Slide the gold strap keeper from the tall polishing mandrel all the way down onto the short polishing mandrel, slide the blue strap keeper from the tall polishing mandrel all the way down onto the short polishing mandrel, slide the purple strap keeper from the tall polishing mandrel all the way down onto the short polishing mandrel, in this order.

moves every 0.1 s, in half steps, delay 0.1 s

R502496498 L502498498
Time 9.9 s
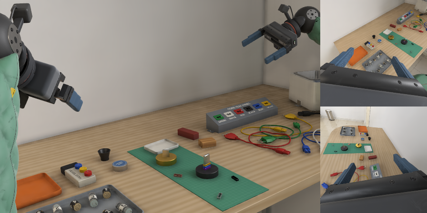C517 R573549556413542473457463583110e713598524 L447538407504553585593529478110e462609286

R502496498e500492502
Re515470503
Re523456503
Re525454503
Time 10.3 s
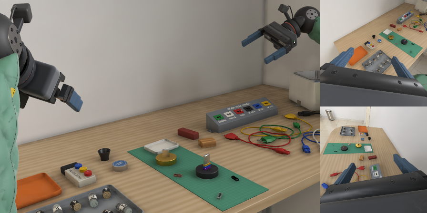C517 R573548556413542473457463583110e718592524 L447538407504553585593529478110e462609286

Re523458501
Re515456503
Re515460501
Re511464502
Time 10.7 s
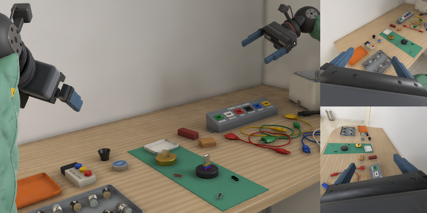C517 R573548556413542473457463583110e724582524 L447538407504553585593529478110e462609286

Re507464503
Re505464503
Re506468501
Re502470502
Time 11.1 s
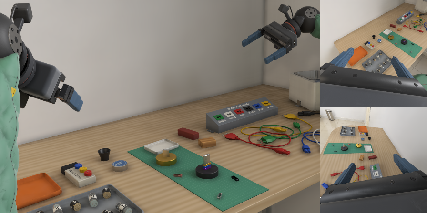C517 R573549556413542473457463583110e727575523 L447538407504553585593529477110e462609286

Re502470502
Re500472502
Re498472502
Re498470502
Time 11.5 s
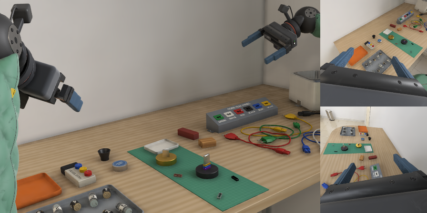C517 R573549556413542473457463583110e730568522 L447538407504553585593529478110e462609286

Re498472502
R502502500
L504498499
hold
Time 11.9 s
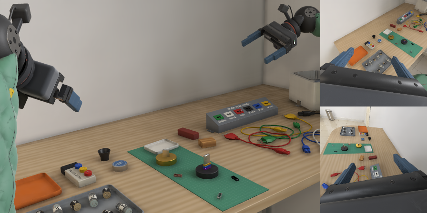C517 R573548555413542473457463583110e731566522 L447538407504553585593529478110e462609286

hold
hold
R495504485500498498460
R483514467499498494460
R466526446496496491460
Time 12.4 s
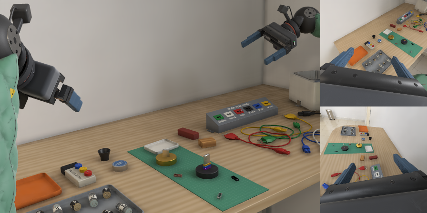C517 R572549553414543473456464582102e731566522 L447538407504553585593529478110e462609286

R456536425496494489460
R450540412496494489460e460504516 L500498498
R446542405497494486475
R446540407497494486500
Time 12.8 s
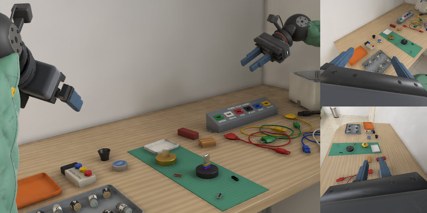C517 R561559535419550468450471581026e723567525 L447538407504553585593529478110e462608286

R447542409495494487500
R446542407495494485500
R448542406495494485500e431504522
R448542404495494487500e427502521
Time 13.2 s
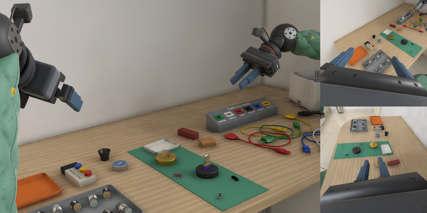C517 R550567519426556463444479580026e715568528 L447538407504553585593529478110e462608286

R448542406495494487500e422508520
R449540408495494487500e420510518
R449542408495494487500e416510517 L502498498
R451540410495494487500e411508514
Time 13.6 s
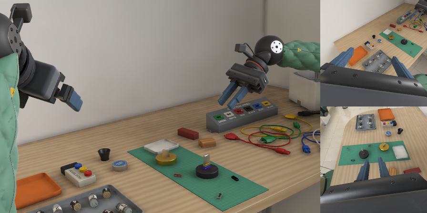C517 R539577499433561458439488578026e700569532 L447538407504553585593529478110e462609286

R449542408497492486500e402512512
R452540416495492485500e406508509
R459542421494494483500
R466540435
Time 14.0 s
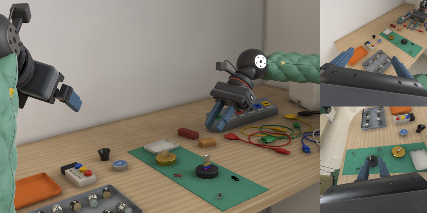C517 R528587480443567452434498575026e683570535 L446538407504553585593529478110e462609286

R474538452500498498500
R486534470
R492526483
R499514494
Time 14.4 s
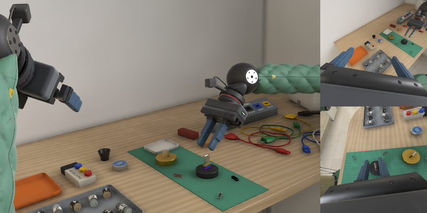C517 R522595471446568451433500574026e672572535 L446538407504553585593529478110e462609286

R502504498500500500500
hold
hold
hold
hold
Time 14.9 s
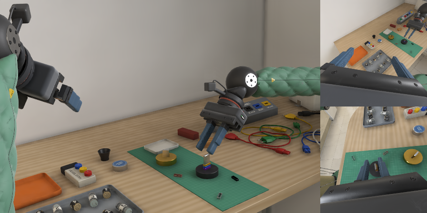C517 R522596471446568451433500574026e671573535 L446538407504553585593529478110e462609286

hold
R506496501
R506494501
hold
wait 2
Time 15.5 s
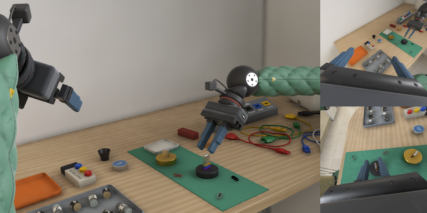C517 R522596471446568451433500574026e672573535 L447538407504553585593529478110e462609286

R500512500
R498524500
R500532500
R502532500
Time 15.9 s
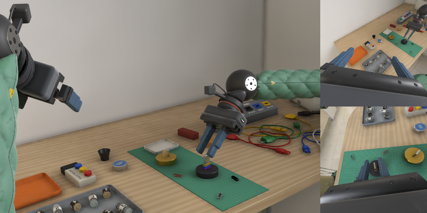C517 R522600471446568451433500574026e671576535 L446538407504553585593529478110e462609286

R502526500
R502516502
R504508499
hold
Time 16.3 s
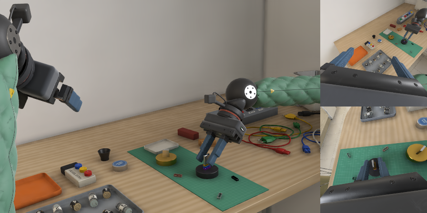C517 R522605471446568451433500574026e672578535 L446538407504553585593529478110e462609286

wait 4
R502498500
hold
hold
R502496500
hold
R502496500500500500480
hold
hold
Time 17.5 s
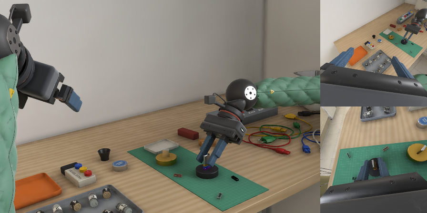C517 R521605471446568451433500574022e672578535 L446538407504553585593529478110e462609286

hold
R502496500
R502484500
R502470500
